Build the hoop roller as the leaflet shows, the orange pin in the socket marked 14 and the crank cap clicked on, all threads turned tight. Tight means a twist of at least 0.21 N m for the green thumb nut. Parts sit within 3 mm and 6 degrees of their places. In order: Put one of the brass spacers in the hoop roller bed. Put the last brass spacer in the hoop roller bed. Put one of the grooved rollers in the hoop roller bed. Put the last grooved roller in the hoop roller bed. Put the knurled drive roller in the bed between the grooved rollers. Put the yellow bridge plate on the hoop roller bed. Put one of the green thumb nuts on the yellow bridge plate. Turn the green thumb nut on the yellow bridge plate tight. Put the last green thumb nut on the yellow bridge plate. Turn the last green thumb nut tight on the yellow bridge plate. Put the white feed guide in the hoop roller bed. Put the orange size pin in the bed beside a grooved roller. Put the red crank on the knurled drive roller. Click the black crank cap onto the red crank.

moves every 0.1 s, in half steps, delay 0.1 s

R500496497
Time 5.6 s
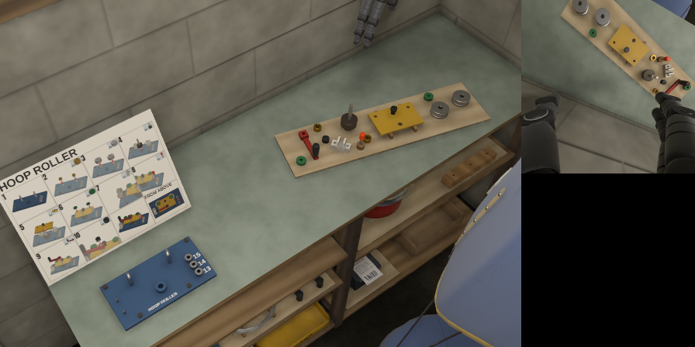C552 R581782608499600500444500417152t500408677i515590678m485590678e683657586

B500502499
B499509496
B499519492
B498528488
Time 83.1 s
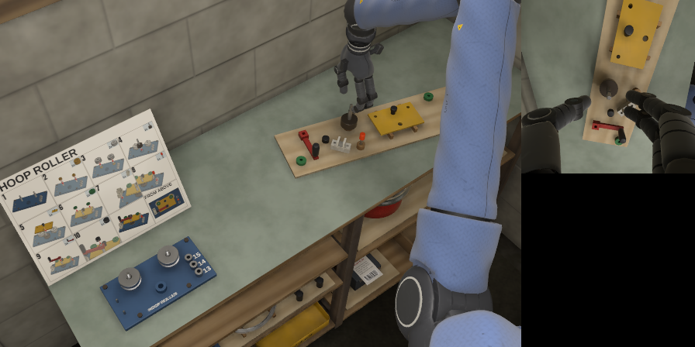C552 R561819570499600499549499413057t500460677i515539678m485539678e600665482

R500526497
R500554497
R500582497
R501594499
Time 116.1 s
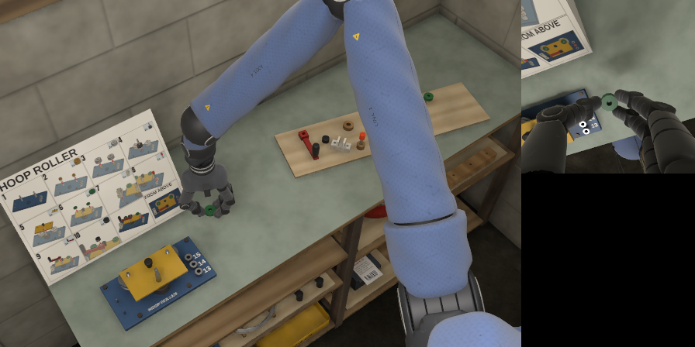C552 R461824476500600502595499530018t500478676i515520678m485518678e539657472

R410488412499408499500e431532495
R415492418499412499500e427528488
R437504436499434501500e442534498
R469518466499466501500e465534510
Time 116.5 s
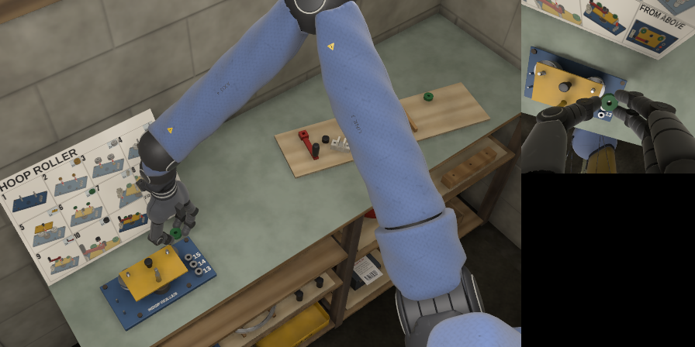C552 R442822458500600502556498583018t500478676i515520678m485518678e524662470

R493520490499488501500
hold
hold
hold
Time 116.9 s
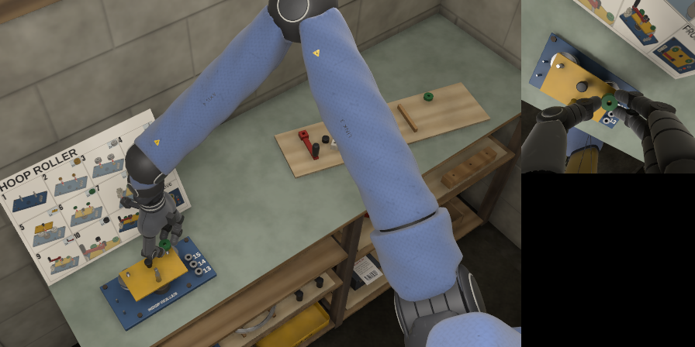C552 R438825454500600502542498591018t500478676i515520678m485518678e519666471

R501498499
hold
hold
hold
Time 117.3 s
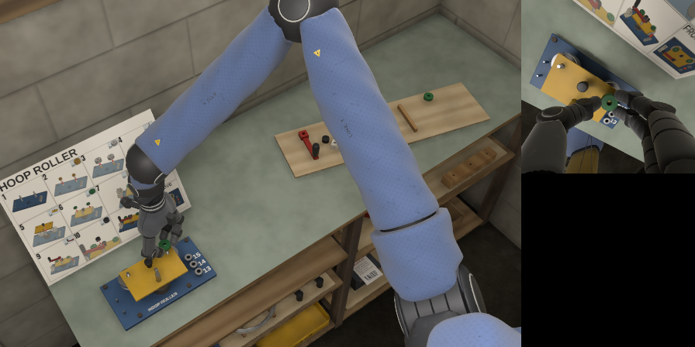C552 R438825454500600502542499591018t500478676i515520678m485518678e519666471

hold
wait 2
R503502497
R504508499501500499500
R504510499
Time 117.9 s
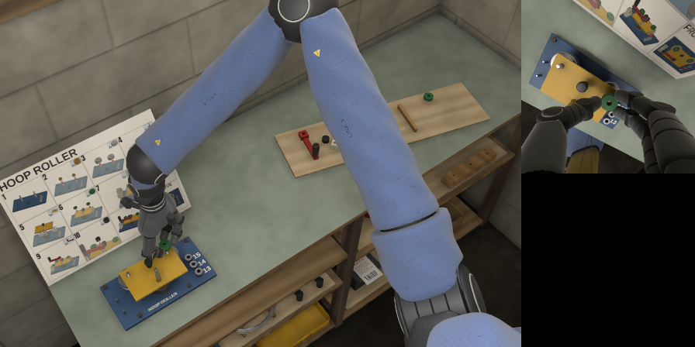C552 R438826454500600502542499591018t500478676i515520678m485518678e519666471

R501508499i500490496
R501508499
R501508499
R501508499
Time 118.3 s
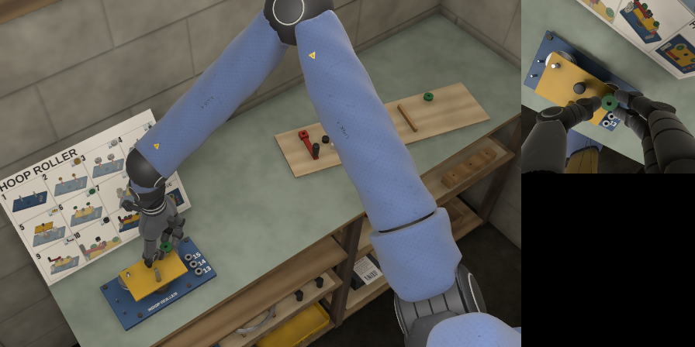C552 R438829454500600502542498591018t500478676i515519678m485518678e517667471

R503506497500504500500
R503504497500528500500
R501500499500556500500
R500498500500580500500
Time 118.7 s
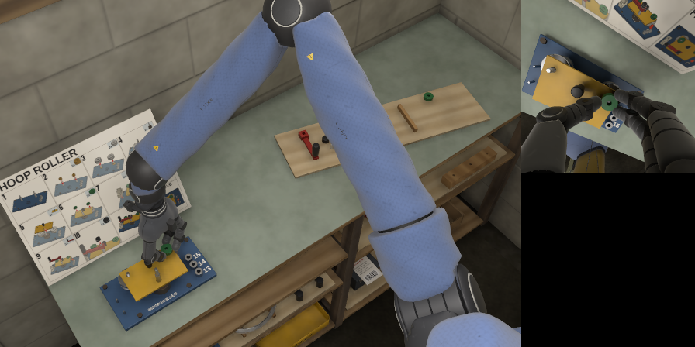C552 R438831454501600502559498581018t500478676i515519678m485518678e517671473

R500496500500594500500
R500496500500600500500
R500496500500602500500
R501496499500604500500
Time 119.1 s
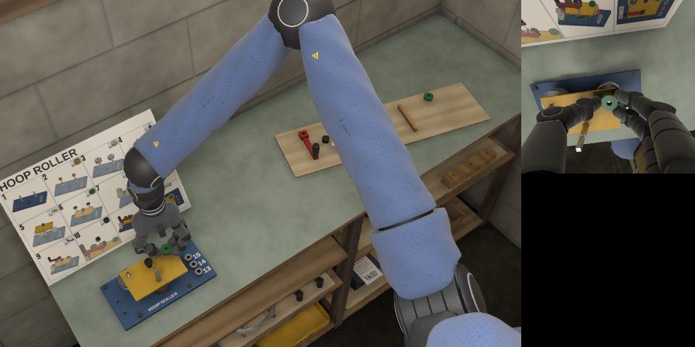C552 R438831454502600500595498532018t500478676i515519678m485518678e519675478

R503496500501602501500
R503498500500604500500
R503498500500604500500
R503496500501604499500
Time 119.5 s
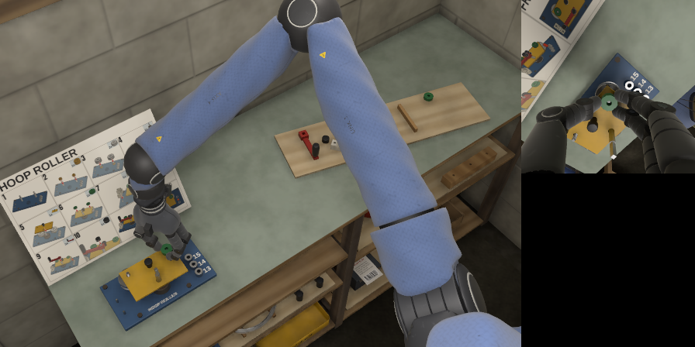C552 R438831454501600498587498450018t500478676i515519678m485518678e524685486

R503496500501602499500
R504498499500604500500
R504498499500602500500
R504498499500602500500
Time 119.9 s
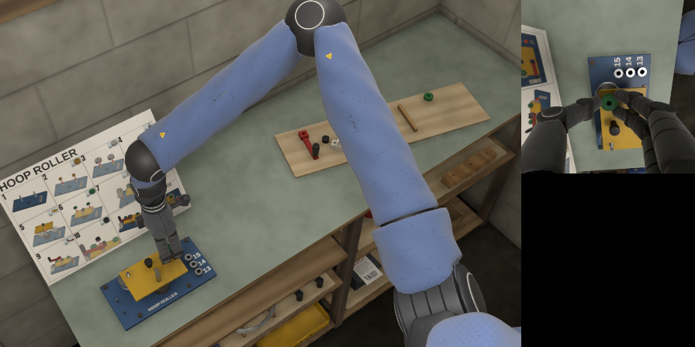C552 R438831455500600498539498408018t500478676i515519678m485518678e527690489

R504498499500600500500
R506498497500600500500
R506498497500600500500
R504498496500598500500
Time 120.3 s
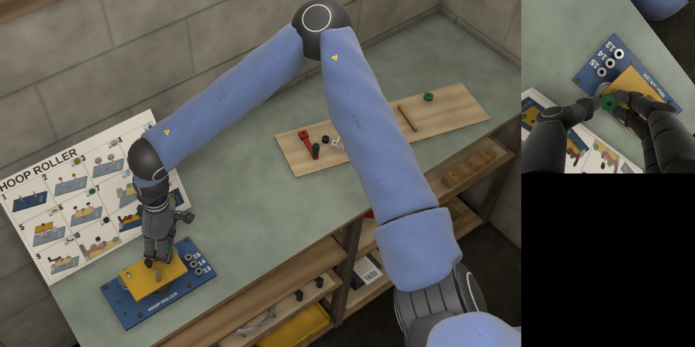C552 R438831455498600498468497405018t500478676i515519678m485518678e530696493

R504496496500600500500
R504498496500598500500e506542517
R504498496500598500500
R503498494500598500500e504532513
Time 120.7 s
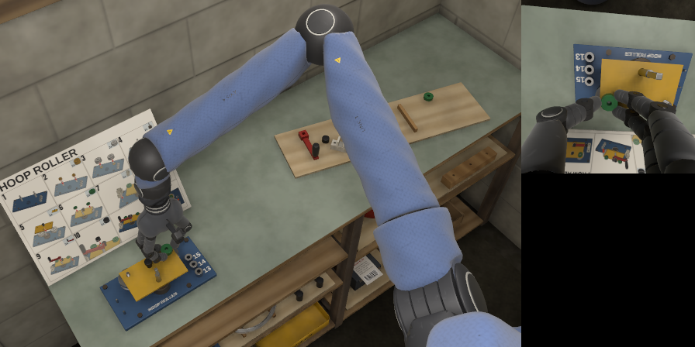C552 R438831455497600499413497450018t500478676i515519678m485518678e532701496

R503498494500598500500
R503498494500598500500
R503498494500594500500
R501498493500588500500
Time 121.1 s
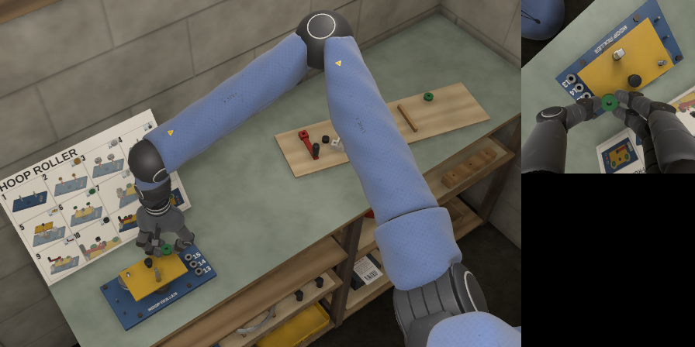C552 R439831455497600501402497518018t500478676i515519678m485518678e532706497

R503498494500564500500
R501496496500530500500
hold
hold
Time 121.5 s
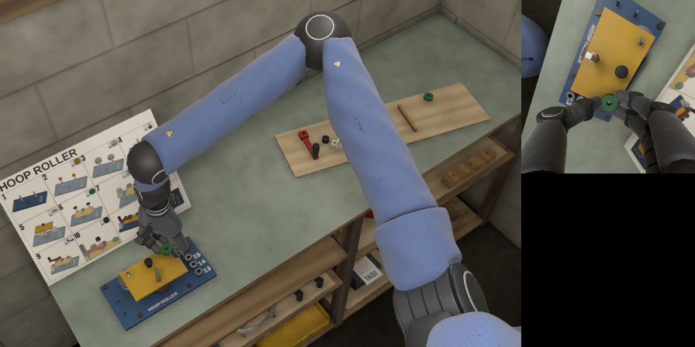C552 R439831454498600501415497553018t500478676i515519678m485518678e531706497

R501498496499496501500t500508498i500493498m500495499
R500496497497488500500t500502500i500498500m500499500
R500494497499466499500t500499500i500501500m500501500e499504501
R500494497500442497500t500498500i500502500m500502500
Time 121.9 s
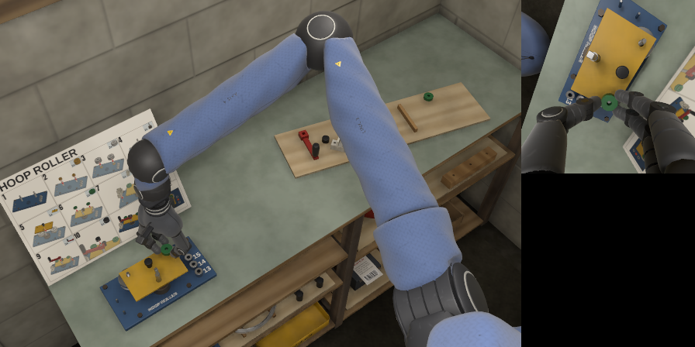C552 R439831454498600500413498549020t500477677i515520678m485519678e532707498

R500494497500418497500t500497499i500503499m500503499
R501490499500404497500t500497499m500502499
R501492499500398500500i500502500m500502500
R501494501500398500500t500500501e494474489
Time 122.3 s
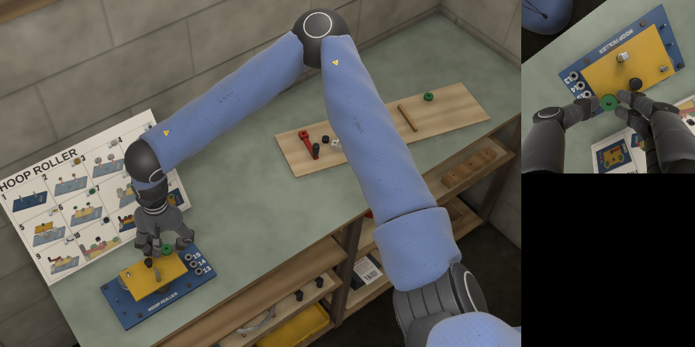C552 R438830454499600500402499482027t500474676i515523677m485522678e530703496

R501496501500398500500i500502500m500503500
R500496500500400500500t500500501i500502500
R501496499500400500500t500499500m500502500
R500496500500400500500
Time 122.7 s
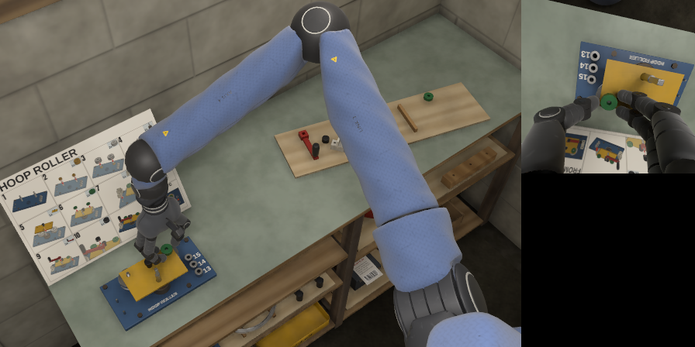C552 R438830455499600500432499427029t500474677i515525678m485525678e529698494

R500496500500400500500
R499496499500400500500
R500496497501400501500
R501496499500400500500e493484490
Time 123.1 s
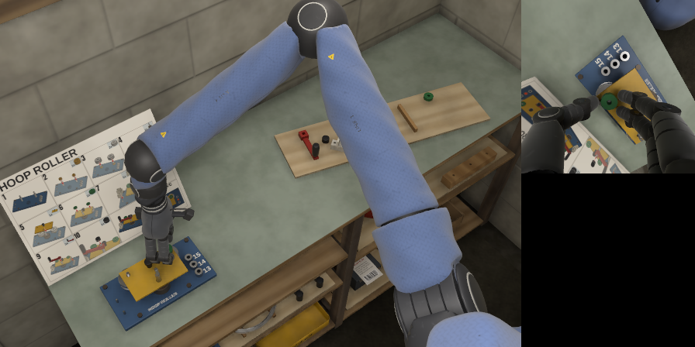C552 R438830455500600500498500400030t500473677i515525678m485525678e528692491

R501496499500400500500
R500496497500400500500
R500496497500400500500
R500496497500400500500
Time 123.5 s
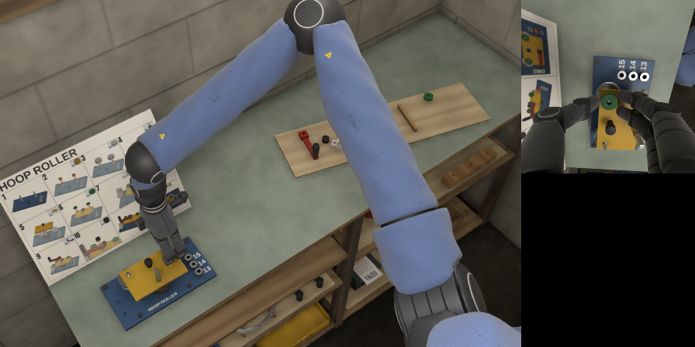C552 R438830455500600500572500431030t500473677i515525678m485525678e525686487

R500496497500398500500
R503496497500400500500
R501496496499400501500
R503496497499400501500
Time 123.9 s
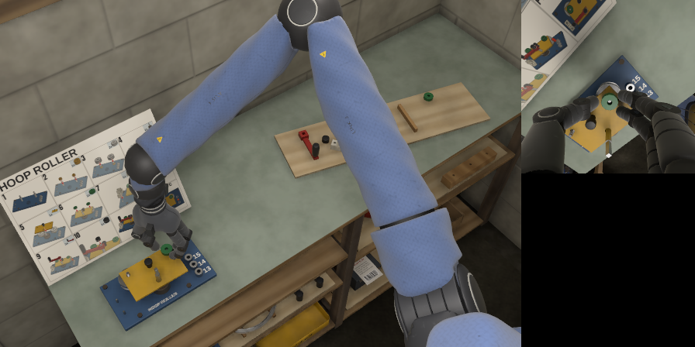C552 R437830454500600500599500488030t500473677i515525678m485525678e523681483

R503496497500400500500
R503496497500398500500
R504496496500394500500
R504496496500392500500
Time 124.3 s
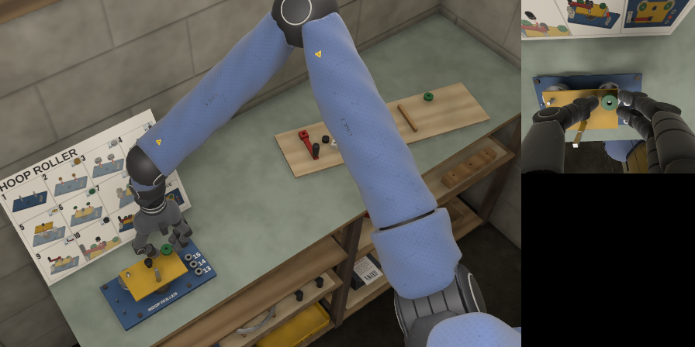C552 R437830454500600500582500558030t500473677i515525678m485525678e521674478

R504496499500394500500
R504498499499394501500
R503500497499396501500
R504500499500402500500
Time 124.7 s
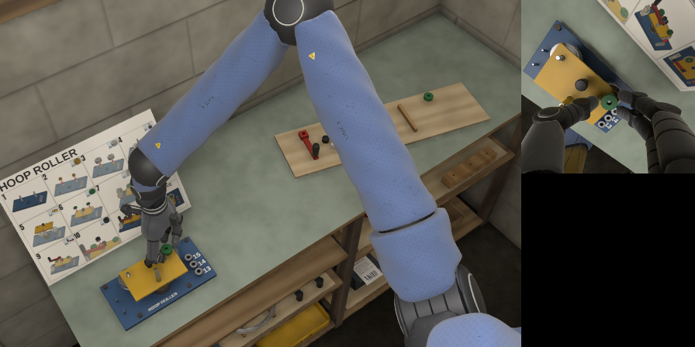C552 R438830454500600500518500598030t500473677i515525678m485525678e517668471

R503498500500414500500
R503498500500442500500
R501498499500474500500
hold
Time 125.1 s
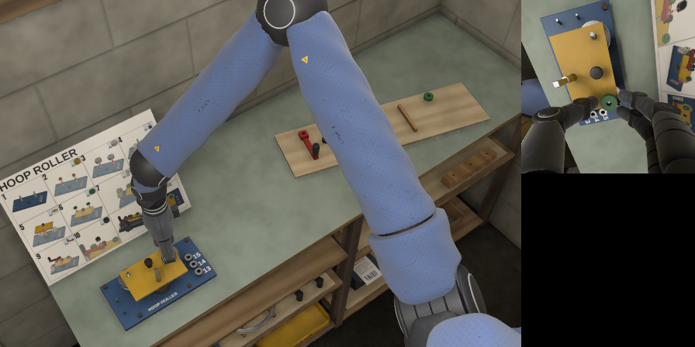C552 R438830454500600500466500594030t500473677i515525678m485525678e514663465

hold
Rt500502500i500499500m500499500
Rt500505500i500496500m500496500
hold
Rt500505500i500496500m500496500
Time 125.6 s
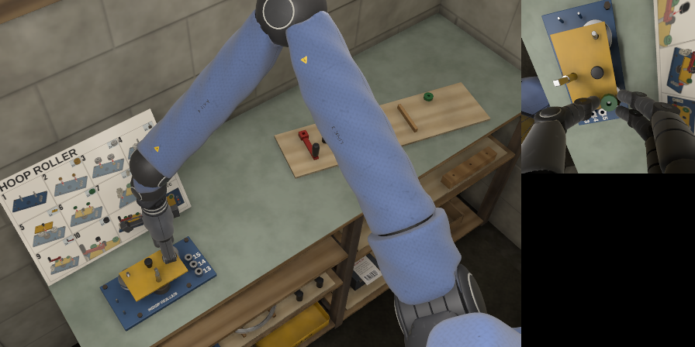C552 R438831454500600500466500594025t500476677i515523678m485523678e514663465

Rt500499500i500496500m500496500
Ri500496500m500496500
Rt500503499i500501500m500499500
Rt500509498i500498499m500498499
Rt500513496i500495498m500495498
Rt500513495i500492497m500492497
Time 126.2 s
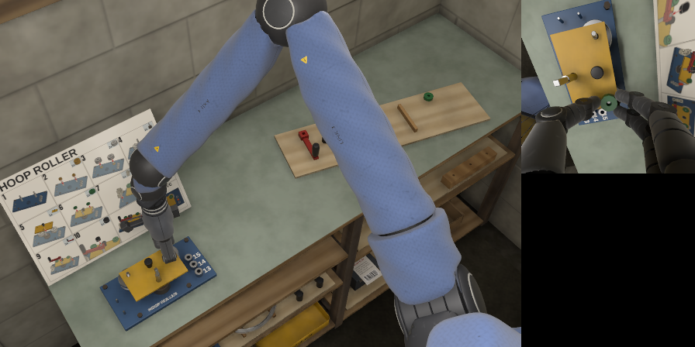C552 R438831454500600500466500594021t500477677i515521678m485520678e514663465

hold
R501496499501520501500t500512496i500492498m500491497
R501496499501548501500
R501496499500574500500
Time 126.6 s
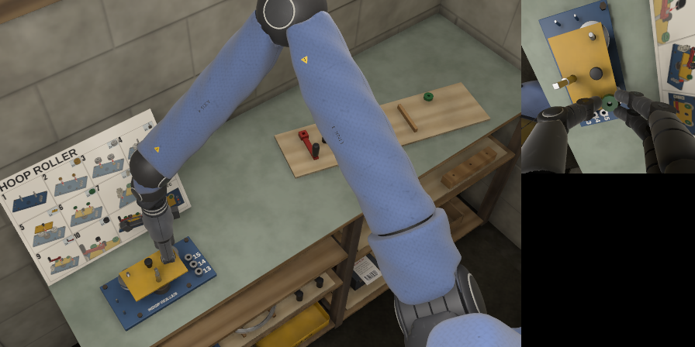C552 R438831453499600500475500597019t500479676i515519677m485520678e514663465

R501498499499592501500
R501498499500600500500
R503496500500602500500
R501498499500604500500
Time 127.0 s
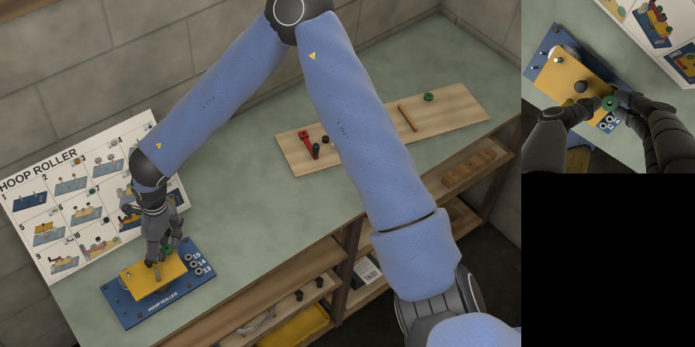C552 R438831454499600500540501592018t500479677i515519678m485520678e518669472

R501498499500604500500
R503498500500604500500
R503498500500604500500
R501498499500604500500
